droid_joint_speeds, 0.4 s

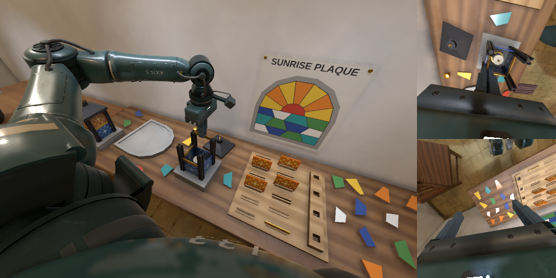R joints -14 131 35 104 -47 94 -147, 373 -303 393, 0 0 -100, 0 100 0, 110. L joints 113 70 -114 113 -84 85 -40, 404 330 168, 0 0 -100, -99 -15 0, 3. Torso joints 407. Base. Head 39 42. Camera 94 52 521, 57 46 -68, 63 -78 0

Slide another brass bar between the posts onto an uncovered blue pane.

[0.00, 0.00, 0.00, 0.00, 0.00, 0.00, 0.00, 0.00, -0.04, -0.02, -0.15, 0.00, -0.08, -0.17, 0.01, 1.00, 0.000, 0.000, 0.000, 0.000, 0.00, 0.00]
